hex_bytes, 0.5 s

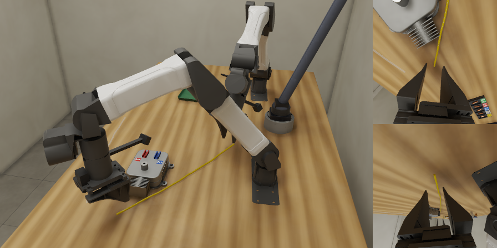R 132 568 879, -31 90 -32, 75 2 -67, 36. L -161 550 602, 2 100 2, 61 0 -80, 36. Camera 605, -1 51 86, 100 1 0

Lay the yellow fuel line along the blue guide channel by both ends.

85F83488A81282880A9987E182892F8307EF7BA999
